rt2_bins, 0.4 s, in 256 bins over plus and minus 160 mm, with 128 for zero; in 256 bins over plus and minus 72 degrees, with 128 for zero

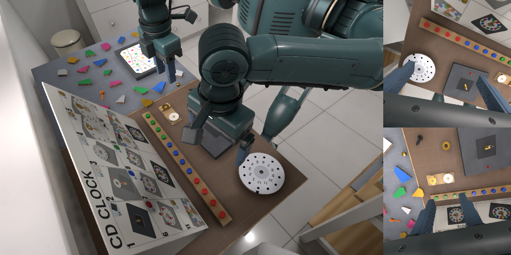R 464 -67 956, -1 -1 -100, 9 100 -1, 42. L 533 175 954, 0 0 -100, 0 -100 0, 110. Base. Camera 719 321 1332, -38 -45 -81, -71 70 -6

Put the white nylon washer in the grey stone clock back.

0 130 130 53 128 128 123 159 128 128 128 128 128 128 0 128 128 128
